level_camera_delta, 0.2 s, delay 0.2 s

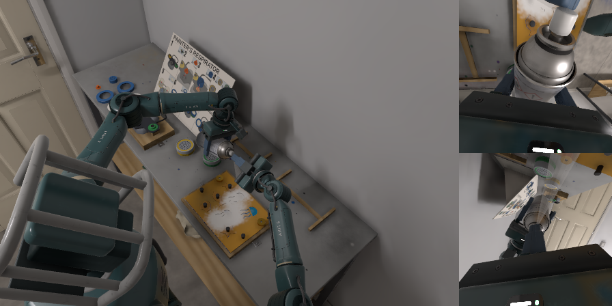R 18 854 693, -54 26 80, -63 51 -59, 0. L -51 900 773, -20 97 -12, -82 -24 -52, 66. Base. Camera 1049, 0 77 64, 100 0 0

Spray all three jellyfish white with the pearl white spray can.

R519502468499499500500 L531495460500501499490 B500500500
